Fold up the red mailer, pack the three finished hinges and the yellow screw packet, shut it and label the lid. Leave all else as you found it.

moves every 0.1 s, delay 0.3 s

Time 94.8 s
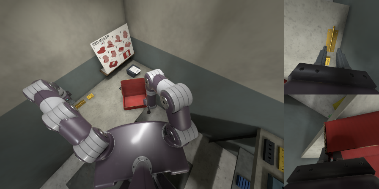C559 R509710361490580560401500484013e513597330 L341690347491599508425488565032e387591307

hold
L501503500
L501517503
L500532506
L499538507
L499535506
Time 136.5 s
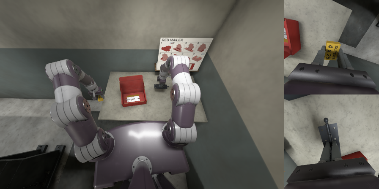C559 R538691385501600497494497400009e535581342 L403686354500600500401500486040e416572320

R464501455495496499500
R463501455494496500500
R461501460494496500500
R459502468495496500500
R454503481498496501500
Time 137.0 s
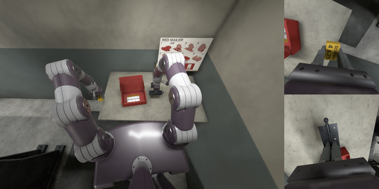C559 R522690364503599490500490400009e523574335 L403686354500600500401500486040e416572320

R449504492502495502500
R444504502504496502500
R443505509505496503500
R448508511505496503500
R456512510505496503500
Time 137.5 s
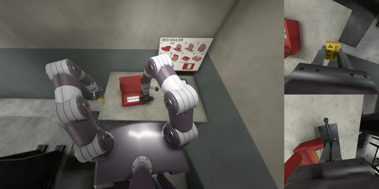C559 R498691352504599489508488401009e506575330 L403686355500600500401500486040e416572320

R467517508504497503500
R478523505503499502500
R487529504503500501500
R494532503
R497529502502500501500
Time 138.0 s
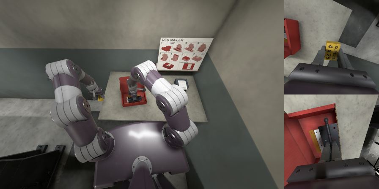C559 R476697356501600497515497401009e495584329 L404686354500600500401500486040e416572320

R498523501
R499516501501500500500
R499511501
R499507501
hold
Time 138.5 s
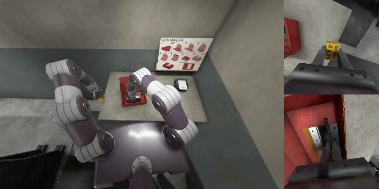C559 R474711357500600500514500401009e492595331 L404686354500600500401500486040e416572320

hold
hold
R499501501500500500520
hold
hold
hold
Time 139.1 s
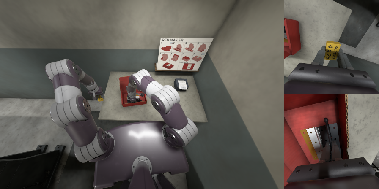C559 R474713357500600500515500401009e492596331 L404686354500600500401500486040e416572320

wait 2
R499498501
R499490501
R498480501499500500500
R498470500498500499500
R501465500497501499500
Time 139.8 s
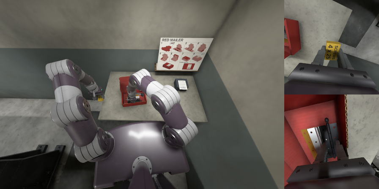C559 R474710357500600500514500401029e493594331 L404686354500600500401500486040e416572320

R506467500497503499500
R514473500497509498500 L511503497499500500500
R524480500497518498500 L533505489496500500500
R531485500497524498500 L549506483494500500500
R535489500497525497500 L553506482494500500500
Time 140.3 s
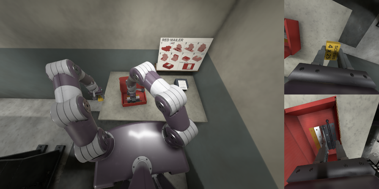C559 R479692357501600496504496400029e498580328 L408686353500600499401500486040e418572321

R536490500498525496500 L553506482493500500500
R535490500498526496500 L552507484493500499500
R535490500497526497500 L551507491495500499500
R535491500497526497500 L550506502498500499500
R535491502499525497500 L549506514502500499500
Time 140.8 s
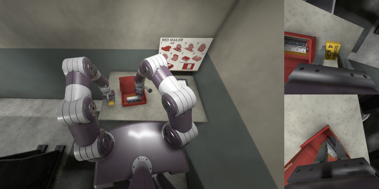C559 R495685356502600492463494408029e508571329 L434688345498599488401497486040e435570323

R535491504501525497500 L547506526506500498500
R535492505502525498500 L545506533507500498500
R535492506503525499500 L543507535508500498500
R536492507504526499500 L538511531507500499500
R536492507504526498500 L530516526506500499500
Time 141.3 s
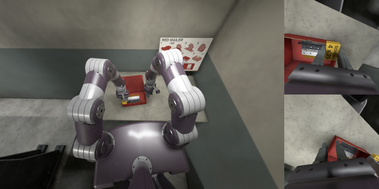C559 R515680357501600491424495435029e521565328 L460691353499600492401498486040e453574325

R535492507504525498500 L518522518
R536492508504525499500 L508528511
R528494506503520499500 L502529506
R513498504501510499500 L500526504
L498520502
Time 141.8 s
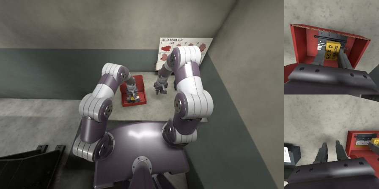C559 R534675360499600499403499477029e533560325 L474700364499600500401499486040e461586329

L498514501
L498509501
hold
L499502501
hold
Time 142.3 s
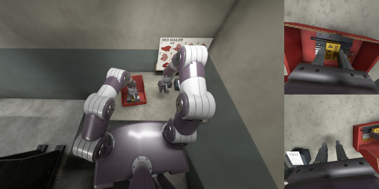C559 R538674361500600500401499485029e535559324 L474709364500600500401500486040e462593331

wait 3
L497502502
L497503502
hold
L498502501
hold
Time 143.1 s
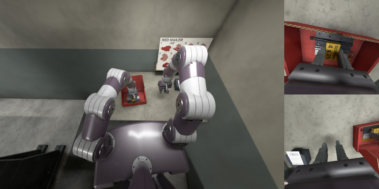C559 R538674361500600500401500485029e535559324 L474710365500600500401500486040e462594332

hold
R493489500500500500521 L499503501500500500520
R489477500
R487472499
R488474499 L499499501
R492485500 L499492500
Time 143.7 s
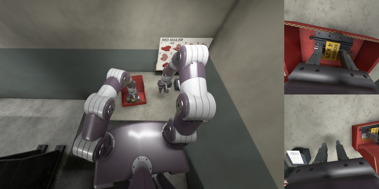C559 R536669360500600500401500485050e534556321 L474710365500600500401500486060e462594332

R496496501 L500484500
L501474500
L500466498500501500500
L497465497500507500500
L494467496500515501500
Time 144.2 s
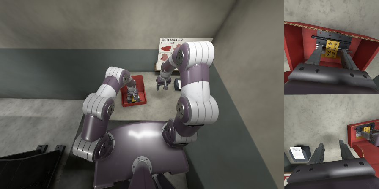C559 R533661360500600500401500485050e533552317 L474702365500600501401500486060e461587330

L492470495501521502500
L490471495501525503500
L490473495501527503500
L490474495501527503500
L490475495501527503500
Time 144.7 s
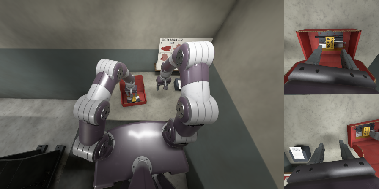C559 R533661360499600500401499485050e533552317 L471684362498600504401497515060e459571323

L490475495501527503500
L490476495501527503500
L490475495501527503500
L490475495501527503500
L490475495501527503500
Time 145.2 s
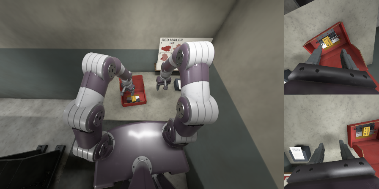C559 R533661360499600500401499485050e533552317 L467669359495599509422491562060e456558314

L490475495501527502500
L490475495502527502500
L491475496502526503500
L492477496501525503500
L494487498500515502500
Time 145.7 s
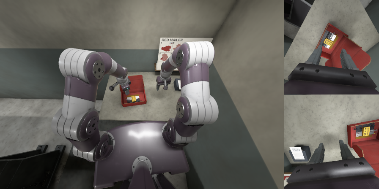C559 R533661360499600500401499485050e533552317 L462655355497599515463485592060e451548302

L497497500
L498501502500501500500
hold
hold
hold
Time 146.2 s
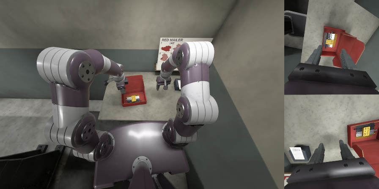C559 R533661360499600500401499485050e533552317 L460648354497598517486482598060e449544297

R500502504501500499500
R504502512504498497500
R509501524508496495500
R512500536513494493500
R512497548518492492500e504501507 Le504499497
R508493558522489492500e504502508
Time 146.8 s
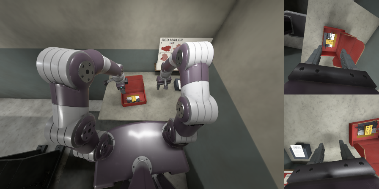C559 R535661365503600506402504483050e533552318 L460648354497598517486482597060e449544297

R500489565525485494500e504503510 Le503500496
R488485568526481497500e505505511
R475481567526477501500
R461479559525473505500e506506512
R449480547522468508500e506509512
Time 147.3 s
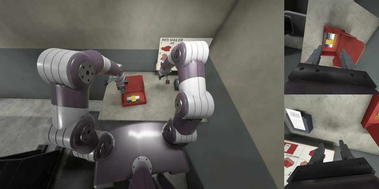C559 R537657396506589546409524465050e533556325 L460648354497598517486482597060e449544296

R439483528516464511500
R437483511510462512500
R441485495505461512500
R451488479500461510500
R463493468496462508500
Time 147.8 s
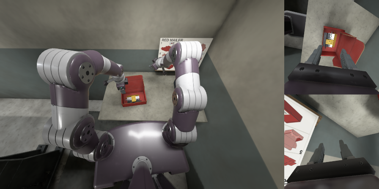C559 R510646416459566563437529428050e533560333 L460648353497598517486482597060e449544296

R477498461492466504500
R489502459489470501500
R498504462488475499500
R504505469489480497500
R506505476491485497500
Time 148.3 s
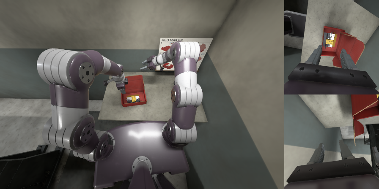C559 R494642399425563518491516402050e535563337 L460648353497598517486482597060e449544296

R505503485494490498500
R502503493
R499502499
hold
hold
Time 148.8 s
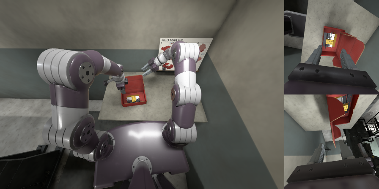C559 R497643388426567492514504401050e536565338 L460648353497598517486482597060e449544296

R497503501
R490509498
R481517495501501500500
R479519496
R481517498
R482517500
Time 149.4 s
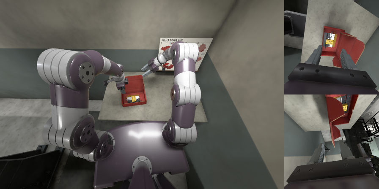C559 R494646387426567492514504401050e534566339 L460648353497598517486482597060e449544296

R483516500
R490510500
hold
R499501501
hold
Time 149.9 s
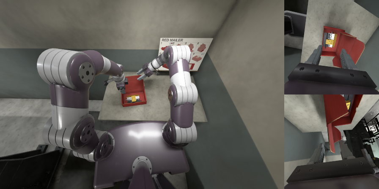C559 R485654385426567492514504401050e530570341 L460648353497598517486482597060e449544296

R498501502500500500460 L499501501500500500520
R498502502500500500460
R499502501500500500460
hold
hold
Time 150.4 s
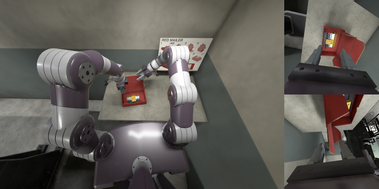C559 R484654385426567493514504401026e530570341 L460648353497598518486482597075e449544296

hold
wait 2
R499501501502501500500
R499502498510501501500
R499502494519500503500 L498502501
R500503491524500503500
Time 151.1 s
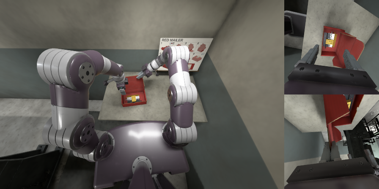C559 R485654385426567494514506401006e530570340 L460648353497598518486482597080e449544296

R500504492524500503500
R500504493524500503500e507491492 Le503500497
R500505493525500503500
R500506494525500503500
R500506494525501502500
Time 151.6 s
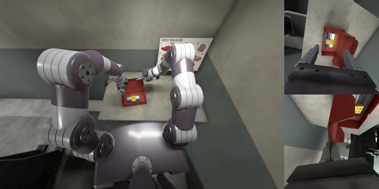C559 R485655380422559520512545411007e531564335 L460648354497598518486482597080e449545296

R500506495525501502500
R500506497524501503500
R499506498523500503500
R498506499523500502500 L499502504
R498507499523500502500 L502504517
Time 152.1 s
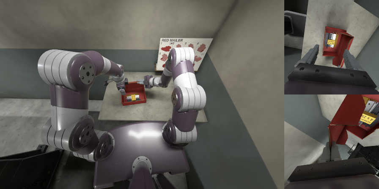C559 R486658377419538544507582443007e532569335 L460648354497598518486482597080e449545296

R499508499523500503500 L506507531
R499508500523500503500 L508508538
R499507500523500503500e507534510 L509508538
R498507499523501503500e506535511 L508508537500501499500
R498507500523501503500 L508508536
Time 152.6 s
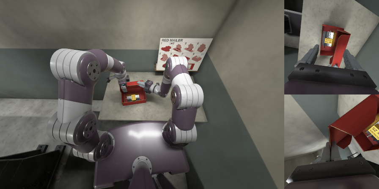C559 R486661376417516554503597476007e532585340 L463650364497599517486483598080e451550304

R498507501523500503500 L506509531
R498507501521500503500 L504511523
R499505500513501502500 L501516515
R499502500505501500500 L499520510
L498521507
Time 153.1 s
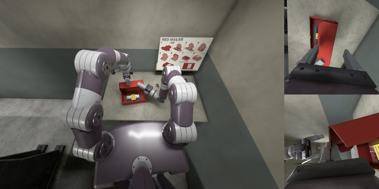C559 R486663375417488555497598517007e532603343 L467653381498599516487484598080e453559316

L498519505
L499512503
hold
hold
hold
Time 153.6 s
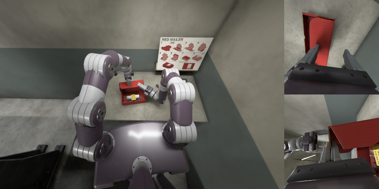C559 R486663375418486556497598520007e532604343 L467661384498599517487483598080e454565321

hold
R498500502
R497500503
hold
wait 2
R499500501501500500520
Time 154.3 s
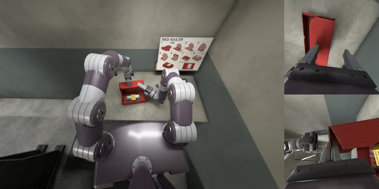C559 R486663376418486555497598520007e532604344 L467661384498599517487483598080e454565321

hold
hold
hold
hold
R498502501
R507504495
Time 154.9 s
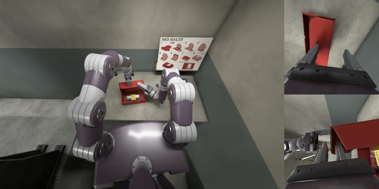C559 R486663376418485555497598521027e532604344 L467661384498599517487483598081e454565321

R524507484
R536508477
R539509475
R529507481
R513504491
L498503502
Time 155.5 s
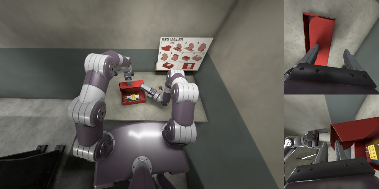C559 R497665368418485555497598521027e547607342 L467661384498599517487483598080e454565321

hold
hold
hold
hold
R499502501
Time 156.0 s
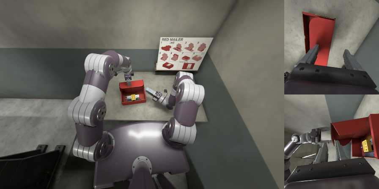C559 R503666364418485555497598521027e551608340 L467661384498599516487483598081e454565321

R499503501
hold
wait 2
R516504491500500500503 L499509496500500500468
R535507482500501499500 L499515491
R548508488496506499500 L500517489
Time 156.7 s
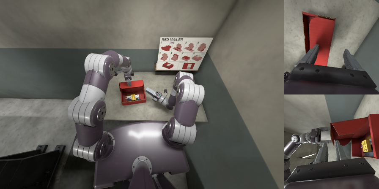C559 R503666364418485555497598521027e551608340 L467661384498599517487483598080e454565321

R551507500493511499500 L499517489
R553506509491513499500 L499518490499500500500
R555506513490515499500 L498519490
R556506514489516499500 L498519489
R557505514489516499500 L499518489
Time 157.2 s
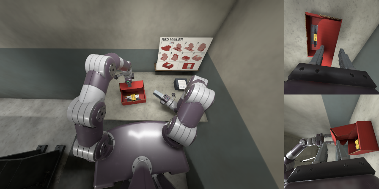C559 R525669360424490565500599515030e574607330 L468667379498599516487484598049e454566321

R558505513490516499500 L500517489
R559506513490517499500 L500517488
R559506513489517498500 L500518488
R558506512489517498500 L500519489
R558505512489516499500 L500519489500501500500
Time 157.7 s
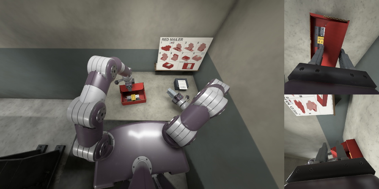C559 R559672367448506585503600494030e588600318 L468676372498599516487484598050e456568321

R559505512489516499500 L500519490501501500500
R558506511490517498500 L499518490502500501500
R555505510490516498500 L499517491502500501500
R534502507494510499500 L499512494
R512501503497505499500 L499506498500500500500
